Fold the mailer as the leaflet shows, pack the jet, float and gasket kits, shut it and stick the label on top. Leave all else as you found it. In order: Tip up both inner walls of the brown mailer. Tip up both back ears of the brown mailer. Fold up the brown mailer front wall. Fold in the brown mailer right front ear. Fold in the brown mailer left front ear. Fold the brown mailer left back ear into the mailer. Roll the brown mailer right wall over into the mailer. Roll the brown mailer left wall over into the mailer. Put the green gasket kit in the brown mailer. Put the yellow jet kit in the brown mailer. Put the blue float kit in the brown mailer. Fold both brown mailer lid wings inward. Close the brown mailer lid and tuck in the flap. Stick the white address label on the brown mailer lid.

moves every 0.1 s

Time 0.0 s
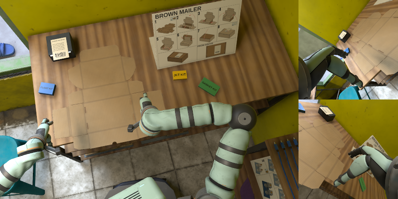C572 R497770326500600500485500599080t513490603i518589604m503590605e575714303 L402780303500600500515500401081t513510603i518411604m503411605e360741220

R501499499 L501498499
R501500499 L501499499
Re499499500 L501500499e501503502
Re499496499 Le501502501
Re499493499 Le501502501
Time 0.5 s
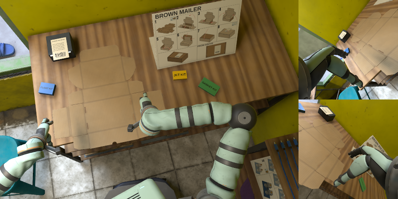C572 R497770326500600500485500599080t513490603i518589604m503590605e575713303 L402780303500600500515500401081t513510603i518411604m503411605e360741220

Re498493499 Le501503500
R501499499e498494499 L501499498e501503500
Re499496499 L501498499e501502500
R502499500
hold
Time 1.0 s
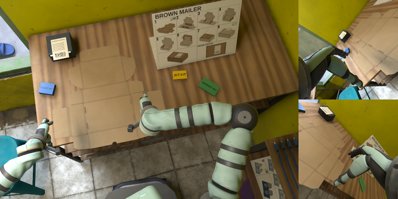C572 R497770326500600500485500599080t513490603i518589604m503590605e574709302 L402780303500600500515500401081t513510603i518411604m503411605e361741220

R501499499
hold
hold
hold
B506503502
B519510507
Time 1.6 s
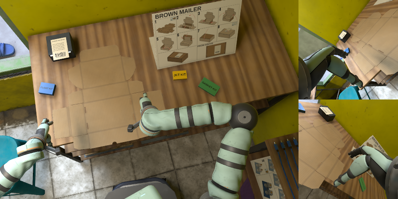C572 R497769326500600500485500599080t513490603i518589604m503590605e574709303 L402779303500600500515500401081t513510603i518411604m503411605e360741220

B531517511
B537521513
B536520513
B527515510
B513507505
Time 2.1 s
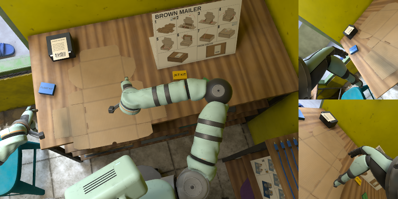C572 R477771345501600499481501598080t513490603i518589604m503590605e557709322 L383782317501600499519499402081t513510603i518411604m503411605e347741230

hold
hold
hold
L497502504
hold
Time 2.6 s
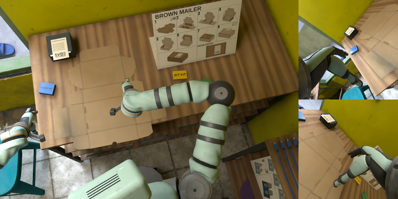C572 R480769342500600500481500598080t513490603i518589604m503590605e557709323 L386779314500600500519500402081t513510603i518411604m503411605e347741230

hold
hold
hold
hold
hold
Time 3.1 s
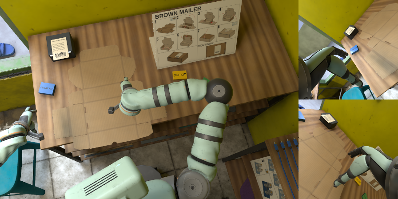C572 R479769343500600500481500598080t513490603i518589604m503590605e557709323 L385780315500600500520500402081t513510603i518411604m503411605e347741230

Li499500500m500504500
Li498500500m500524497
Li496500500m501545480
Li496500500m501546466
Lm501530461
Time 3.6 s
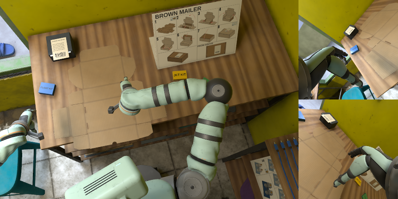C572 R478770343500600500481500598080t513490603i518589604m503590605e557709323 L385780315500600500520500402067t513510603i515411604m504452589e347741230

Lm501512474
hold
Lm500501496
Lm500500498
R500501497499501501500
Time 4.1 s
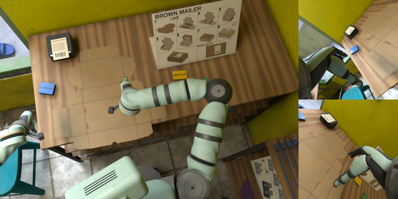C572 R478770343500600500481500598080t513490603i518589604m503590605e557709323 L385780315500600500520500402060t513511603i513412604m505464563e347741230

R498506492494503505500
R495513486488505510500e505512502
R492519478481509515500e508519503
R488522470473515521500e511528503
R485523464465520524500e514534502
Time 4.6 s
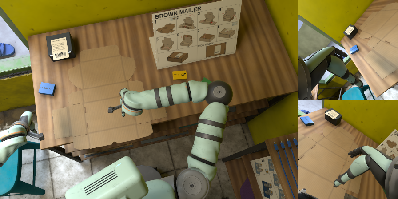C572 R473779332476593473493526596080t513490603i518589604m503590605e560719325 L385780315500600500520500402060t513511603i513412604m505463562e347741230

R482516459458526527500e518536498
R481510457451533528500e520543496
R481500462443539527500e522546492
R483491472435544526500e525549487
R488484486429547524500e527550480
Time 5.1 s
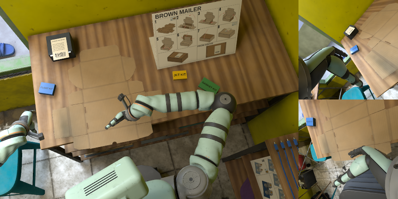C572 R461779312414519453507596527080t513490603i518589604m503590605e570741321 L385780315500600500520500402060t513511603i513412604m505463562e347741230

R496483502424549521500e528548475
R506486517420549518500e528545470
R516495528418547518500e527543466
R526506535418545518500
R534518537421542518500
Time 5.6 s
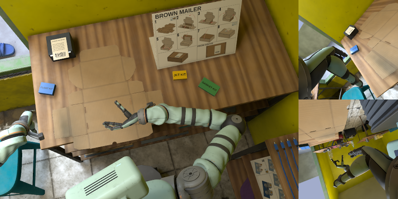C572 R465775326416490553447532421080t513490603i518589604m503590605e585763306 L385780315500600500520500402060t513511603i513412604m505463562e347741230

R541528534426539519500
R545534527432537518500
R545537519440535517500e517515464
R542537511450532515500e513511469
R537533505460527513500e511508473
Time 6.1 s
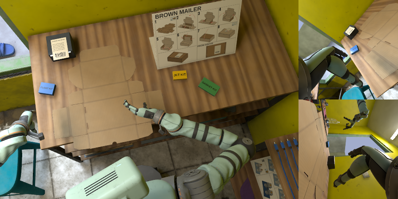C572 R489796340456557570418443494080t513490603i518589604m503590605e596774286 L385780315500600500520500402060t513511603i513412604m505463562e347741230

R530527501469522511500e508506479
R521519499479516507500
R512510499489509504500
R505503499496504501500
R502500499499501500500
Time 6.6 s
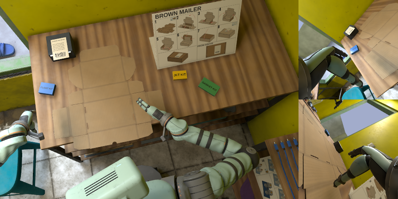C572 R499806340465575556429440535080t513490603i518589604m503590605e598776279 L385780315500600500520500402060t513511603i513412604m505463562e347741230

hold
hold
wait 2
R500497499
hold
hold
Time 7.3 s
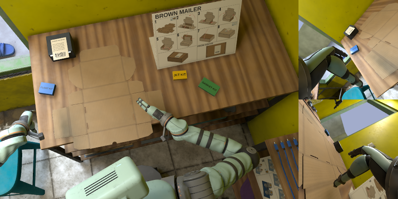C572 R499805340464575556429440535080t513490603i518589604m503590605e599775279 L385780315500600500520500402060t513511603i513412604m505463562e347741230

hold
Rm500499500
Ri498500500m500487500
Ri497500500m500460488
Ri496500500m501453471
Ri497500500m502462460
Ri498500500m502482467
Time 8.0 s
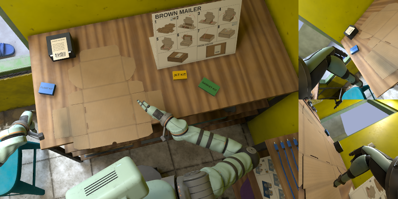C572 R499805340464575556429440535062t513490603i514589604m505540574e599775279 L385780315500600500520500402060t513511603i513412604m505463562e347741230

hold
hold
hold
Re498505496
Re495515488
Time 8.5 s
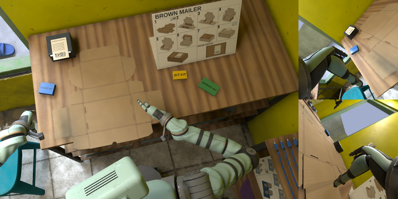C572 R499805340464575556429440535061t513490603i513589604m505537563e598776278 L385780315500600500520500402060t513511603i513412604m505463562e347741230

Re492522482
Re490523480
Re488523480
Re486523480
Re483524480
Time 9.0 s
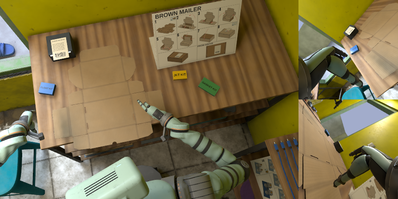C572 R499805340464575556429439535061t513490603i513589604m505537563e593788267 L385780315500600500520500402060t513511603i513412604m505463562e347741230

Re480524479
Re477524479
Re484516486
hold
hold
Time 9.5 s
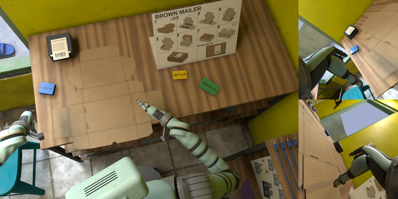C572 R499805340464575556429439535061t513490603i513589604m505537563e585797259 L385780315500600500520500402060t513511603i513412604m505463562e347741230

hold
R506499506495494497500t500505501i500495501 L503505503501509500500t500495501i500505501
R511499513491488494500t500509500i499491499 L504511507502518499500t500491500i499510496
R516501517488485493500t500511496i500489496e538435558 L505514509503521499500t500489496i500512493
R521502519486485492500t500513489i500488488 L506516509503522499500t500487489i500510489
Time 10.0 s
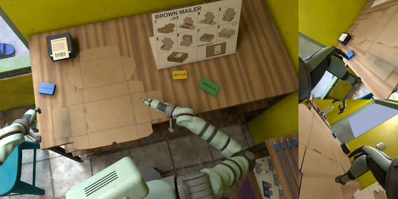C572 R504807345463585538418451529045t513500603i513578602m505537563e596780276 L387785318502600503494503400044t513500603i513425601m505463562e347747230

R525501522486487490500t500511490i500491492 L506517509503524498500t500489490i500506492
R525499524485488488500t500508499i500493499m500500498 L506519511504526498500t500491499i500506500m500500499
R518494519484490487500t500500498i500500498m500500499 L505521512505527498500t500499497i500501497m500500501e509530509
R510490512485492487500t500502497i500499499 L505521512505527497500t500498497i500501499m500500501e510530512
R506493507489496490500t500509496i501491497m500500499 L506519511505526497500t500491496i501508497m500500499e511527515
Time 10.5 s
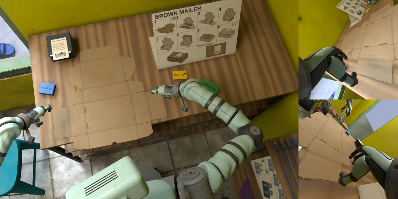C572 R514806355480598508405479522032t513509594i513570595m505537562e597756297 L390797325509599507447511416032t513491594i513430595m505463563e351761233

R504500503494499495500t501518496i502483496m500500497 L506518510505525499500t500501498i500499497m500500499
R502501500497500498500t500499498i500501497m500500501 L506516508505523500500t500500499i500499499
R501500499t500498500i500502498m500500501 L505514505505521500500t500496499i500504498m500500499
Rt499490499i498511499m500500502 L503510502503514499500t500502498i500498498m500500501
Rm500500501 L501507500501506500500t500498499i500502499m500501500
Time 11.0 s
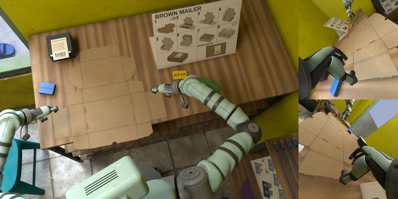C572 R515807356483598504404483523027t513512593i513567592m505537562e595755299 L392806329515598510422518440027t513487592i513434592m505463562e356771241

Ri499504499 L500504499t500503498i500497499m500500501
L500501499t500503500i500498500
Rt500499499 Lt500503500
hold
hold
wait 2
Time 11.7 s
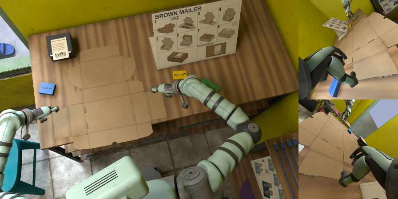C572 R515807356483598504404483523031t513509591i513570592m505536562e595755299 L392807329514599510421517441031t513491592i513431592m505463562e357772241

L500497498
hold
hold
R501501499 L500500500
R500513499 L500512500
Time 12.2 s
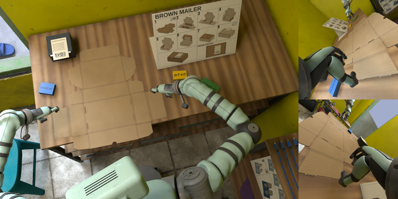C572 R515808356483598504404483523031t513509591i513570592m505536562e595755299 L392807329514599510421517441031t513491592i513431592m505463562e357772241

R500526499 L501526500
R500533499 L501534501
R500534499501500500500 L500535501
R500527499 L500527500
R500516499 L500516499501500500500
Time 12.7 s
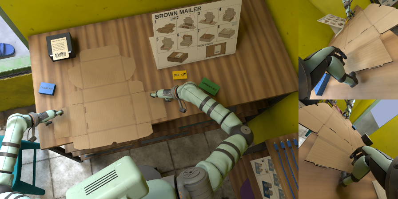C572 R515825356483598504404482522031t513509591i513570592m505536562e591766298 L392824330514598510421517441031t513491592i513431592m505463562e362780241

R500507499 L500507499
hold
Lt499501500
hold
Rt501499501 L501500500t500501500
R499499500 L501499500
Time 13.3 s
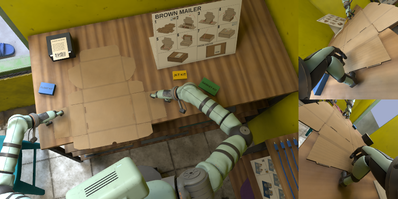C572 R515825355483599504404483522031t512510591i513570592m505536562e591767298 L392825330514598511421518441031t512491591i513431592m505463562e363781242

R498498499 L502498500t500501500
R496498499t500499500 L504497500
R495498498 L506497500
R495498498 L506498500
R496497498 L505497500
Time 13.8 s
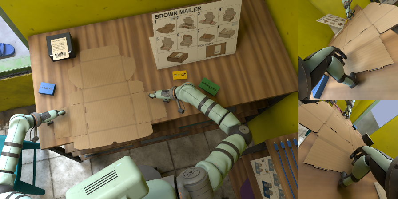C572 R513825355483599504404483522033t512508591i513570592m505536562e590767298 L394825330514598511421517441033t512492591i513431592m505463562e363781242

R497493498500499502500t501500500 L504492499501500498500t501499500
R497488498501499504500t502501500 L503487499502500497500t502498500
R497484498501500506500t502502500 L503484499503500496500t503497500
R496481498502501506500t503503499 L505482500504500494500t503496499
R493480497502501507500t503504499 L507481500504500494500
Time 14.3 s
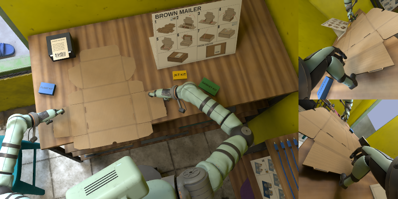C572 R512820355478597505405477521035t511506592i513570592m505536562e592766297 L395820331518597514422523442034t511494592i513431592m505463562e362780240

R493483497501500507500t503505498 L507483500504500494500t503495498
R500497499501500505500t504505498 L501498499503499496500t504495498
R506511500t504505498 L494512498
R505511500t504504499 L495511498
L499504499500500499500t503498499
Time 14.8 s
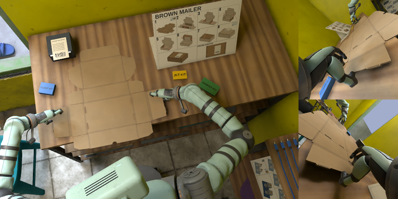C572 R513819355471595507407470521031t512509591i513570592m505536562e593768294 L394818330524595519424530443031t512490591i513431592m505463562e363782238

hold
hold
R503500500 L499500499
R506502501t503501499e500499500 L496501498t502500500
R503506500t502500500 L498506499
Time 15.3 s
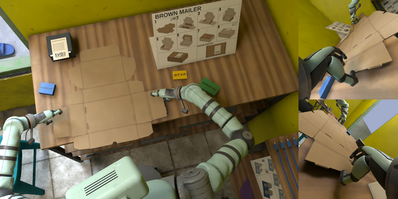C572 R514820356470595507407469521029t515511590i513570592m505536562e593768294 L393819330525595519424531443029t515488590i513431592m505463562e363782238

R498510499t499498500 L502510500t499502501
R492508497t497498501 L508508501
R488503497 L513503501t498502501
R489496497t498499500 L512496501t499501500
R492490497 L508490501
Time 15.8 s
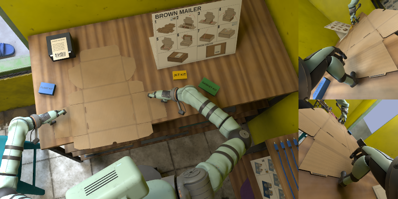C572 R510823355470595507407469521031t513510591i513570592m505536562e591770295 L397823331525595519424531443032t513491591i513431592m505463562e365784239

R493483497 L508483500
R491479497 L510479500
R488479497 L513480502
R485481497 L515482503
R483486496 L517485503
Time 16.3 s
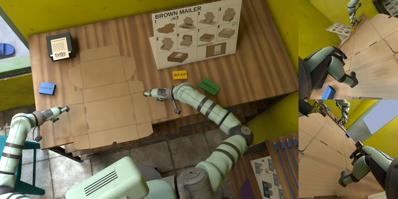C572 R504813354470595508407469521031t513509591i513570592m505536562e591765298 L403813333525595519424531443032t513491591i513431592m505463562e363781241

R484489496 L516489502
R497497498 L503497499
R513505501 L488504496
R523509503 L479508494
R525507506 L475508496
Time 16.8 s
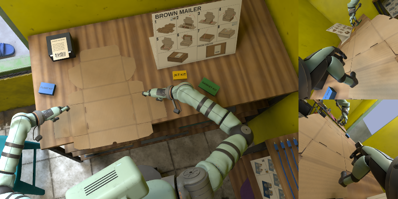C572 R506814354470595508407469521031t513509591i513570592m505536562e592765297 L402813332525595519424531443032t513491591i513431592m505463562e363781241

R516493515499500497500 L479494508498500503500
R504481526498500493500 L486480522496500506500
R488483535498500492500 L498483536495500507500
R474492537498500492500 L510493545495500506500
R466505531498500492500 L520505543496500506500
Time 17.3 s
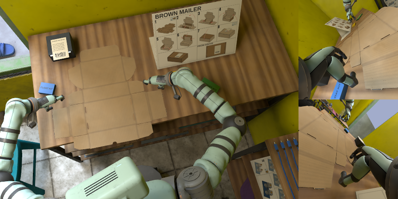C572 R504809369480598504404480522031t513509591i513570592m505536562e582761309 L397809346517598511422520441032t513491591i513431592m505463562e364774257

R464515522499500492500 L525514534496500507500
R469518511499501492500e462501521 L525517521496499507500
R477516503499501493500 L520516512497499507500
R488509500500500495500 L512509505
L505502500500500502500
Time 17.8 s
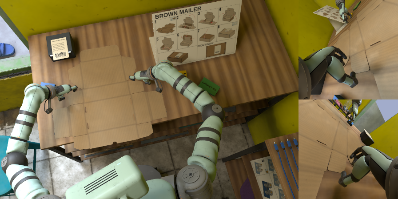C572 R491818375493600501403493522031t513509591i513570592m505536562e564762318 L407818358506600505420508440032t513491591i513431592m505463562e374774272

R499499498501500500500
hold
L500498499
R502498498 L499498498
R510497492500500502500 L494498489501500498500
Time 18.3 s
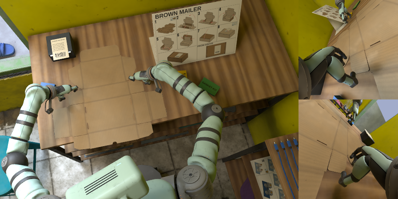C572 R491818375494600502403493522031t513509591i513570592m505536562e565762318 L407818358505600504420507440032t513491591i513431592m505463562e374774272

R520497485501500503500 L487498478502500497500
R531498477501500503500 L481497468502500497500
R537499472500500504500 L477499461502500497500
R537502470500500504500 L477502459502500497500
R534506472501500503500 L479506461501500497500e488506462
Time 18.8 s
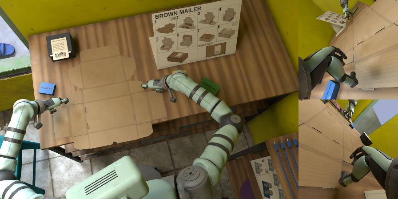C572 R507818363487599503403487522031t513509591i513570592m505536562e584762307 L397818340511599509421514440032t513491591i513431592m505463562e363776253

R527508477500500503500 L484509469501501497500
R519510482500500503500 L490510477501501497500
R510511489500500502500 L495510487
R502509496 L500509496
R499506499 L502507499500500500500
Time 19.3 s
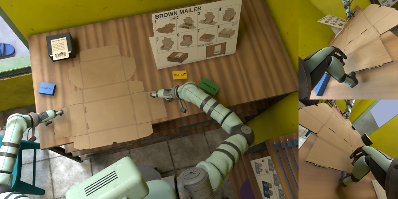C572 R515824356483598504404482522031t513509591i513570592m505536562e592765298 L392824330514598510421518441032t513491591i513431592m505463562e362780242

R498504499 L502503500
R496501498 L504500500
R495499498 L506499500
R495498498 L506498500
R496497498 L505497500
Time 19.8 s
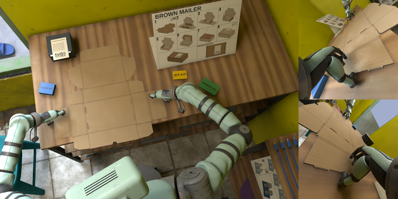C572 R514825355483599504404483522032t512508591i513570592m505536562e591766299 L394825330514598510421517441033t512492591i513431592m505463562e363780242

R497493499501500502500 L504493500502500498500
R497487499501500505500t502501500 L503488500503500497500
R496483498501500506500 L504484500503500496500t502497499
R495482498501501506500t503503499 L506481500504500494500
R493481497502501507500t504504499 L507480500504499494500t503496499
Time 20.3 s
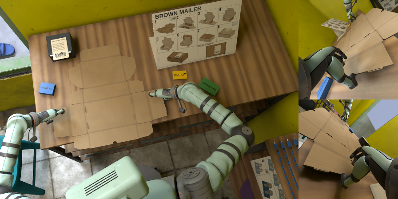C572 R512819355476597505406476522034t510506592i513570592m505536562e592765297 L395819331520597515422525442034t511494592i513431592m505463562e362780241

R491480497502500507500 L509481500504499494500
R488483496501500505500t505505499e500496503 L512483501t504495498
R485485496t505504498 L515485502501500498500
R483487496t505504499 L517488503t505496499
R483491496t505503499 L517491503
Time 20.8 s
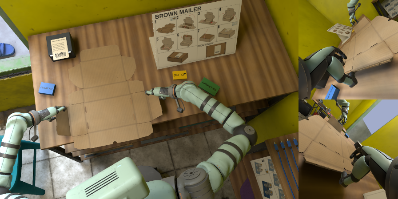C572 R507809354471595507407470522030t512510591i513570592m505536562e593761298 L401809332524595518424530443030t512489590i513431592m505463562e361778241

R488496497 L511496502
Rt504500500 L505500500t503500500
Lt502501500
Rt503498500 L502501499t502502500
R497500498t503497501 L503500499t502503501
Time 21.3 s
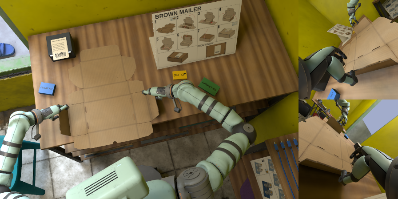C572 R504808353470595507407469522028t514512590i513570592m505536562e592761300 L403808333525595518424531443029t514488590i513431592m505463562e361778242

R489498497 L511498501
R485496497t502497501 L517496503t502503501
R498500499t502497500 L503501500t502503500
R515505503t502497500 L485506497
R525507504 L475507494
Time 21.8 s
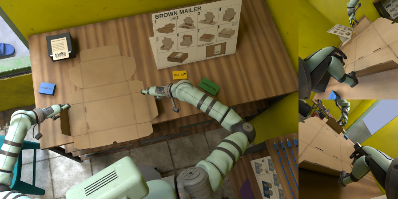C572 R504808354470595507407470522032t514509591i513570592m505536562e592761300 L404808333525595518424531443032t514491591i513431592m505463562e361778243

R525504506500500500500t501498500 L474504496t501502500
R512497517499500497500t498500500 L482497512498500502500t499500500
R496494530499500494500t497501500 L493495529496500506500t498499500
R481497537498500493500 L504497541496500507500
R472502537498500492500 L512501545496499507500
